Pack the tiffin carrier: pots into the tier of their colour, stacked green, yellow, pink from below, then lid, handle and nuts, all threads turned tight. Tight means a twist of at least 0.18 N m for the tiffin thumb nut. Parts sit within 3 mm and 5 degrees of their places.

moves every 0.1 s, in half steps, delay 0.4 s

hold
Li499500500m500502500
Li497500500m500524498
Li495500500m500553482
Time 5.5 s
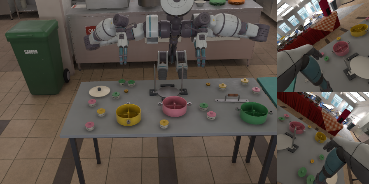C532 R470693674500600501498501400119t521486652i530630654m506630655e396698766 L591690650500600500503500600119t522514652i530370654m506370654e700666700

Li493500499m502566454
Lm503547449
Lm502520464
hold
Lm500502492
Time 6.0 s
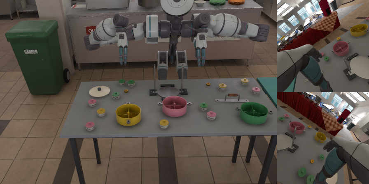C532 R470693674500600501498501400119t521486652i530630654m506630655e396698766 L591690650500600500503500600109t522514652i527370653m506399650e700666700

Lm500500494
Ri499500500m500498500 Lm500500496
Ri497500500m500476498
Ri494500500m501446482
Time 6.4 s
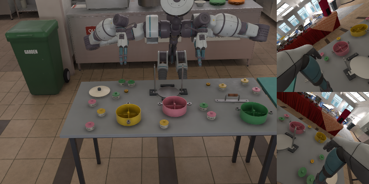C532 R470693674500600501498501400119t521486652i530630654m506630655e396698766 L591690650500600500503500600084t522514652i522374654m508445599e700666700

Ri493500499m502434454
Rm502453449
Rm502480464
hold
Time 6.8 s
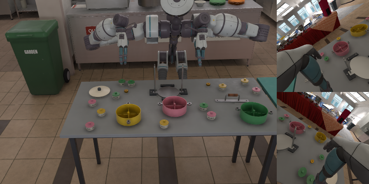C532 R470693674500600501498501400119t521486652i529630654m506623654e396698766 L591690650500600500503500600083t522514652i522374654m508445593e700666700

Rm500498492
Ri499499500m500500494 Li500501500
R502500500t500503501i499496500 L500494498t500497501i500504501
R504498502t500507501i500494500 L502484496t500493501i500506500
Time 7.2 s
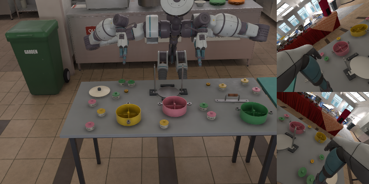C532 R470693674500600501498501400084t521486652i522626654m508555602e396698766 L591690650500600500503500600083t522514652i522374654m508446593e700666700

R506512505500496500500t500510501i500494499 L511478489t500490501i499506499
R509538505500490498500t500511501i500493499e482452568 L523480478t499489501i499507499
R511550505498484498500t500510500i500492499e481398602 L529490471500502500500t500490500i500508499
R511546505498482496500t500510500i500491500e488374609 L532502467500504500500t500490500i500509500
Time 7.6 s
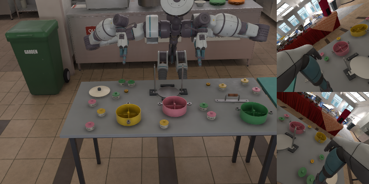C532 R470693674500600501498501400080t521487652i521621655m508554593e396698765 L591690650500600500503500600080t522513652i522380656m508446593e700666700

R509542505498480496500t500511500i500490500e498374592 L534510466500506500500t500489500i500510500
R510542503498480496500t500511500i500490500e504394573 L534514464498508500500t500489500i500510500
R510552503497476494500t500510500i500489500e509416559 L544522453498514502500t500490500i500511500
R509566505497470492500t500510500i501489500 L557532438498520502500t500490500i500511500
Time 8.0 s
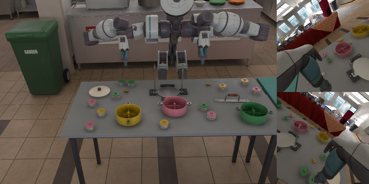C532 R472700675500600501505501400063t522500654i521612655m508554593e394689776 L595686645500600500503500600063t521500654i521388655m508446593e702665702

R511574507497466490500t500510500i501489500 L568536429498524502500t500490500i501511500
R513578508497466492500t500509500i501489500 L570538427498526502500t500491500i501511500e530532534
R511574505499472494500t500510500i501489500 L568538427498528502500t500490500i501506500e525526529
R509566505499478494500t500510500i500495500 L566538427498528502500t500490500i501505500e521526525
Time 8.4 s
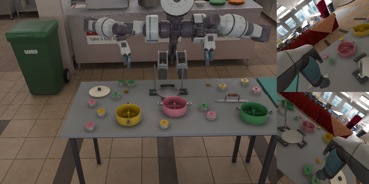C532 R474710677503600500521500402043t522513654i521599655m508554593e394668791 L603689637500600500511500599043t522487653i521402655m508446593e707670706

R506550503498488496500t500510500i500495500 L566540427498530502500t500498500i500502500
R502532502t500505499i501493499 L568538427496530502500t501490498i502514497m500500498
R502518502t500500499i500499500 L568538429496530502500t500498500i500502500m501500500
Rt500502500i500501500 L568538429498530502500t500499500m500500501
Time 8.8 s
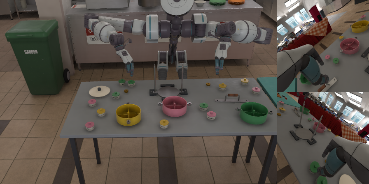C532 R477726678509600500544496410024t522525654i523585655m508554593e395664795 L618697622500600499530501595025t521475654i523414655m508446593e713677713

Rt500506499i500495499 L566536429498530502500t501490498i501508498m500500499
Rt501518496i502483495m500500496 L566538429498528502500t499500500i499498500m500500501e481516476
Rt499500500i500501500m500500501 L566540429496526500500t499500501e477514473
Rt500496502i499508502m500500501 L566538429496524500500t499504501m500500501
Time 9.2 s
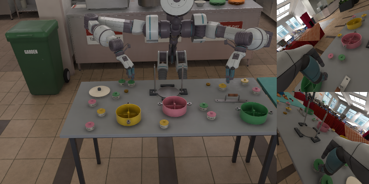C532 R478734679511599500548495413013t522533653i524578654m508554593e395665795 L632705606498600498550503586012t522466653i524423654m508446592e715683714

Rt499492502 L562544432498522500500
L557546436498518500500
Rt500499500 L546550451498510498500
L530548467498504498500
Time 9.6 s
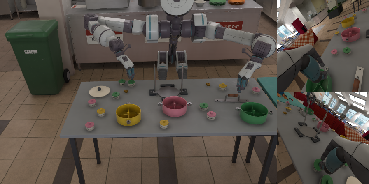C532 R478734679510599500548495412000t522544651i525570652m508554591e395665795 L647713590497600497568504574011t521465653i523420654m509446593e711687709

L516540484
L507528495
L502516500
hold
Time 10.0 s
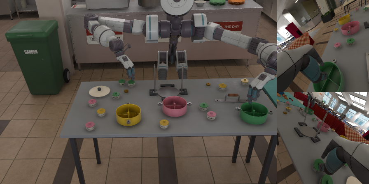C532 R478734679510599500548495412011t521536653i523580655m508554593e395665795 L660723577496600497577505564014t521466653i523418654m509446593e702692700

hold
L502514500t500499500e504498502
L504530498498498498500t500495500i500503500
L502534498
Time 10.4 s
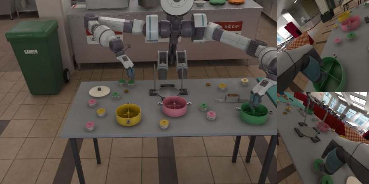C532 R478734679511599500548495412011t521536653i523580655m508554593e395665795 L662730575496600497577505564014t521466653i523418654m509446593e700694699

L500530500t500495500i500504500
L500522500t500496500i500504500
L500514500t500496500i501504500
L500506500t500496500i501504500
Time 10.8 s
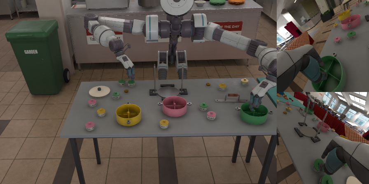C532 R478734679511599500548495412011t521536653i523580655m508554593e395665795 L663733575497600496577505564012t521465653i523418655m509446593e701695700

Lt500496500i501504500
Lt500501500i500504500
Li500504500
Lt500497499i500501499
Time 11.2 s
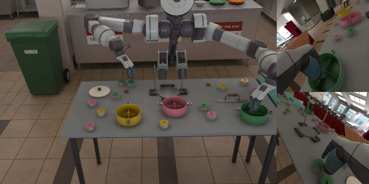C532 R478734679511599500548495412011t521536653i523580655m508554593e395665795 L663738575497600496576505564004t522459653i524423655m509446593e701697700

Lt501492498i501504498m500500498
Lt501488497i501507497m500501496
Li501509497
Lm500500496
Lm500500496
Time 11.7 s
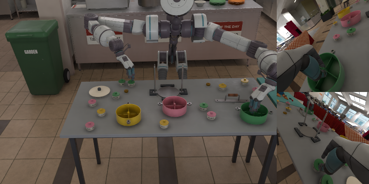C532 R478734679511599500548495412011t521536653i523580655m508554593e395665795 L663738575497600496577505564000t521458653i524428654m509446593e701697700

Lm500500496
Lm500500496
L498496500
L498486502m500500496
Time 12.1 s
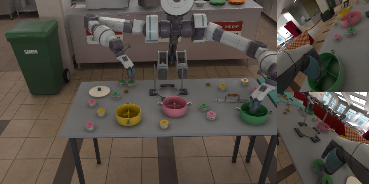C532 R478734679511599500548495412011t521536653i523580655m508554593e395665795 L663738575497600496577505564000t521455653i524428654m509446588e701697700

L492474503
L477458511500498500500m500500497
L456448519m500499498
L434444529500496500500e513476509
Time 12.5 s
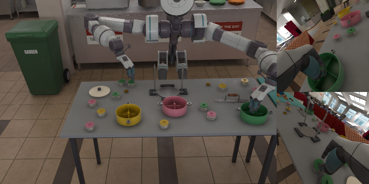C532 R478734679511599500548495412011t521536653i523580655m508554593e395665795 L662738575497600496577505564000t521455653i524428654m509446583e701697700

L422446536m500498498e513476509
L415448537500496500500e509478507
L411452538502496502500e504482502
L409454538502496502500e498482498
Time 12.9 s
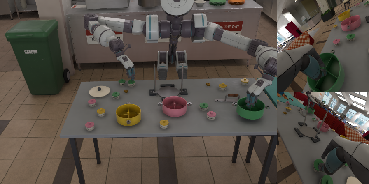C532 R478734679511599500548495412011t521536653i523580655m508554593e395665795 L656729577497600496576505565000t521455653i524428654m509445580e702695701

L409458538500496500500e495482493
L409458538500494500500e493484493
L409460540e489482489
L409458538500496502500e485480486
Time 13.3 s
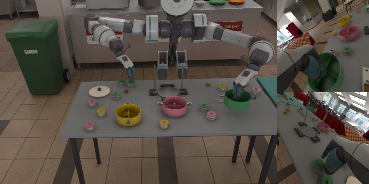C532 R478734679511599500548495412011t521536653i523580655m508554593e395665795 L637719586497600496573505568000t521455653i524428654m509444578e705690702

L411460540500494502500e482480482
L411458540500494500500e478476479
L409460542502494500500e474476477
L409458542e472474477
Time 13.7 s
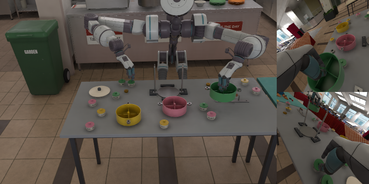C532 R478734679510599500548495412011t521536653i523580655m508554593e395665795 L617710594498600496571505570000t521455653i524428654m509444578e703686701

L411460542500496500500
L413460545500494500500
L410460546500494502500
L412460547500494500500e459466473
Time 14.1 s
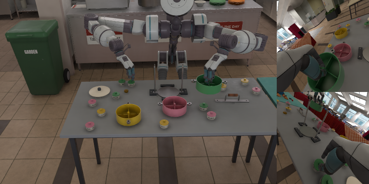C532 R478734679510599500548495412011t521536653i523580655m508554593e395665795 L597701603497600496568505574000t521455653i524428654m509444578e698681696

L414460549500496500500e455462473
L414458551500496500500e456464475
L415462555500494500500e453466475
L419464559e450464476
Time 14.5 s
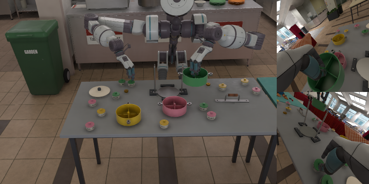C532 R478734679510599500548495412011t521536653i523580655m508554593e395665795 L577693612497600496564505576000t521455653i524428654m509444578e691676690

L424468566500496500500e456464481
L436478571500496500500
L449488575500496500500
L466504575
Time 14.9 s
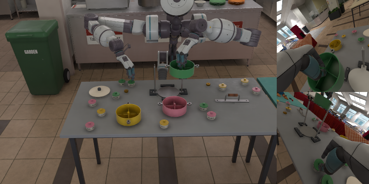C532 R478734679510599500548495412011t521536653i523580655m508554593e395665794 L559685623498600495561505579000t521455653i524428654m509444578e680668685

L480518570502498500500
L490532553502498500500e502504500
L494538534e506506501
L496534516500498500500
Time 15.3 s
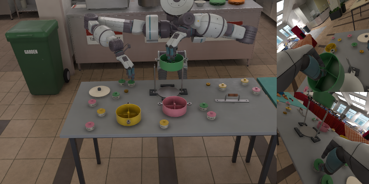C532 R478734679511599500548495412011t521536653i523580655m508554593e395665794 L546681639498600495559505580000t521455653i524428654m509444578e672661681

L499524506
L500514502
hold
L500498500
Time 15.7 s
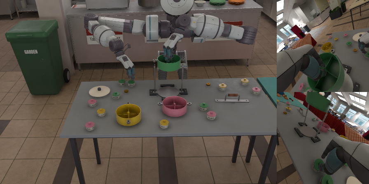C532 R478734679511599500548495412011t521536653i523580655m508554593e395665795 L543689649498600495558505581000t521455653i524428654m509444578e672662681

hold
hold
L500500498502502500500
L500500498504504500500
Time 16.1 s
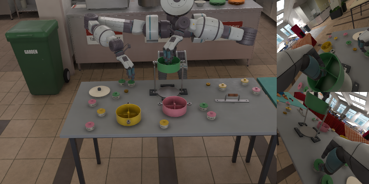C532 R478734679511599500548495412011t521536653i523580655m508554593e395665795 L543691650498600495558505582000t521455653i524428654m509444578e672664681

L502502498504504500500
L500504500
L500506500
L500508500
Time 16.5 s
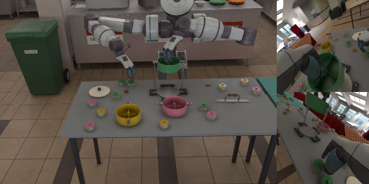C532 R478734679511599500548495412011t521536653i523580655m508554593e395665795 L543691650498600496558504581000t521455653i524428654m509444578e672664681

L500508500
L500508500
L500510500
L500510500
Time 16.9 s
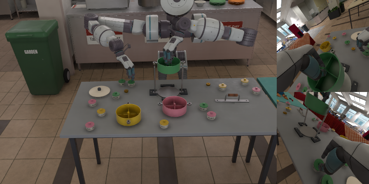C532 R478734679511599500548495412011t521536653i523580655m508554593e395665795 L543693649498600498559503580000t521455653i524428654m509444578e672665681

L500510502
L500510502
L500510500
L500508500
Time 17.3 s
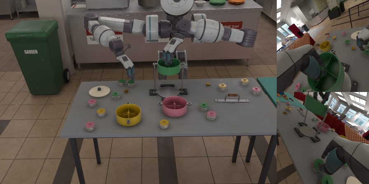C532 R478734679511599500548495412011t521536653i523580655m508554593e395665795 L543695649498600498560503580000t521455653i524428654m509444578e673667680

L500508500
L500508500
hold
L500500500
